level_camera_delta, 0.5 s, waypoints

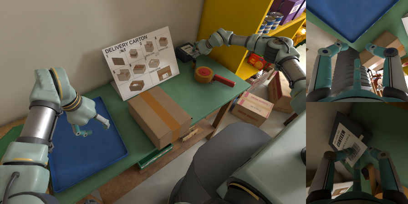R 274 654 951, -33 77 55, 40 64 -66, 25, tips 0 -19 147, 18 11 147, -18 11 146. L -216 510 305, 14 98 10, -28 -6 96, 50, tips 0 32 147, 29 -16 147, -29 -16 147. Base. Camera 733, -1 78 63, 100 2 0

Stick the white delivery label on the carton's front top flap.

R500498500500499500482t500510500i491496500m507496500 L500500500500500500499t500500500i500500500m500501500 B500500500
